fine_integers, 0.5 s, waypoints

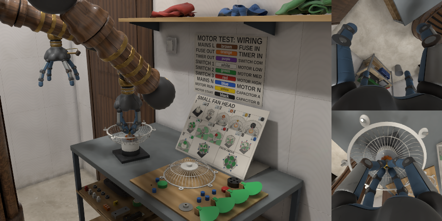R 610 86 133, 1 0 -100, 4 -100 0, 15, tips 0 -16 179, 18 -1 175, 1 18 178, -17 -1 175. L 562 562 323, 0 0 -100, 0 -100 0, 195, tips 0 110 179, 110 0 179, 0 -110 179, -110 0 179. Base. Camera -330 -930 634, 73 62 -28, 64 -77 -1
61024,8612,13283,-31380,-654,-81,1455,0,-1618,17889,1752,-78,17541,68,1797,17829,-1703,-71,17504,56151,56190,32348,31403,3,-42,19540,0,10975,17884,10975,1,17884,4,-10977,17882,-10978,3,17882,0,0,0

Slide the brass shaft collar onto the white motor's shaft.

60985,8548,14476,-31396,-653,-89,0,0,-800,17466,1360,-54,17353,38,911,17362,-1452,-49,17395,56140,56173,32370,31414,10,-21,19540,0,10975,17884,10975,1,17884,4,-10977,17882,-10978,3,17882,-5,-2,-3
